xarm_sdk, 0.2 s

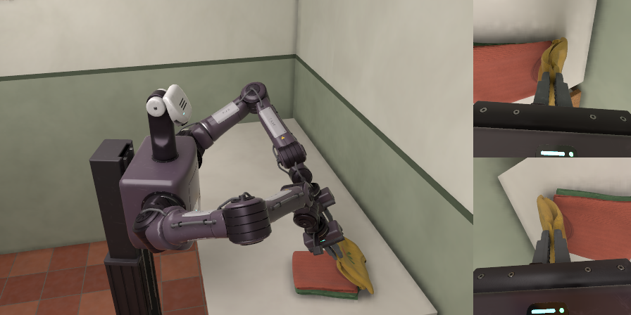R 576 -61 168, 51 15 -85, -86 2 -52, 6. L 572 88 168, 52 -12 -85, 85 6 52, 7. Base. Camera 367 -1083 1087, -8 87 -49, 100 8 -2
right.set_servo_cartesian([576.3, -61.4, 168.4, -148.6, 7.7, -86.4])
right.set_gripper_position(49)
left.set_servo_cartesian([572.1, 88.1, 168.0, 148.5, 7.7, 89.3])
left.set_gripper_position(55)
base.move(0.0, 0.0, 0.0)

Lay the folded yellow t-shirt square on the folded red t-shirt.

right.set_servo_cartesian([569.4, -61.1, 163.7, -147.6, 7.5, -86.3])
left.set_servo_cartesian([564.8, 88.2, 163.6, 147.6, 7.7, 89.1])
left.set_gripper_position(46)
base.move(0.0, -0.1, 0.0)
